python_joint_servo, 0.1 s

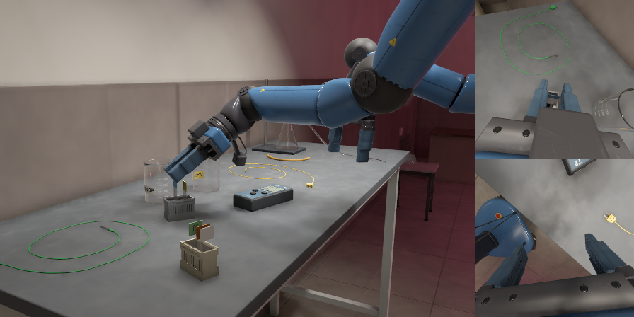R joints -28 18 94 0 -107 132, 499 11 121, 7 4 -100, 97 -23 6, 94. L joints 1 27 60 -52 -76 82, 639 398 101, 20 77 -61, 97 -25 0, 25. Torso joints 789. Base. Camera -133 842 302, 77 -61 -19, -62 -78 0
right.servo_j([-0.494, 0.316, 1.638, 0.005, -1.868, 2.299])
right.gripper.move(0.094)
left.servo_j([0.022, 0.477, 1.054, -0.904, -1.331, 1.436])
left.gripper.move(0.025)
torso.move(0.789)
base.move(0.000, 0.000, 0.000)

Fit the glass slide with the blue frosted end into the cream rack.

left.servo_j([0.022, 0.470, 1.131, -0.893, -1.379, 1.383])
left.gripper.move(0.022)
